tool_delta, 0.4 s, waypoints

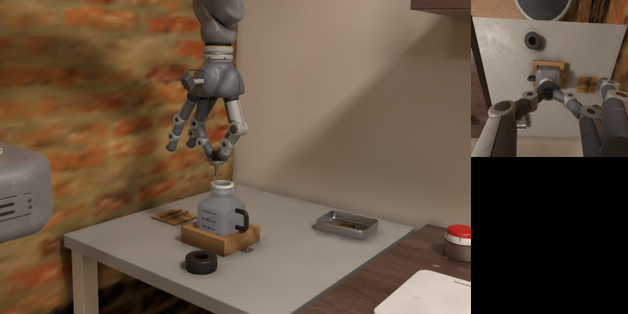R -34 212 1062, 0 100 -1, -78 1 63, 13, tips 0 -21 175, 30 98 175, 0 16 178, -30 98 176. Base. Camera 420, 1 21 98, 100 -3 0

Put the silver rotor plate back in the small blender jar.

R485494509500499500487t500507497i500500500m500488495r500497501 B500500500
